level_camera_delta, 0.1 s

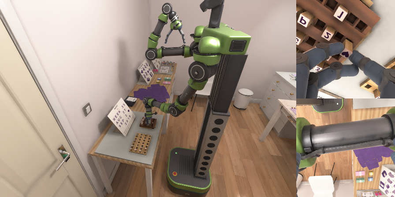R 208 245 1184, 0 100 0, -98 0 22, 126, tips 0 -75 146, 12 74 147, -12 74 147. L -35 966 1003, -11 99 1, 26 4 -96, 0, tips 0 13 145, 12 -11 144, -12 11 129. Base. Camera 1831, -2 56 83, 100 3 0

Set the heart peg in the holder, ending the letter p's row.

R500500499500500500500 L500507499500500500500t500494498i500506497m500502500 B500500500
